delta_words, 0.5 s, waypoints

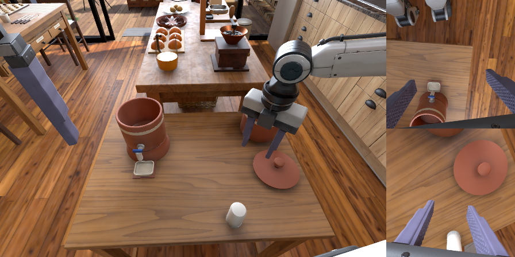R 181 427 326, 0 100 1, 82 0 -58, 60. L -239 197 156, 0 100 0, -97 0 -26, 128. Base. Head -15 47. Camera 589, 0 73 68, 100 0 0

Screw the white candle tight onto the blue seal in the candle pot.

R left 63 down 41 near 146 ccw 3 L right 0 B500500500 E500500
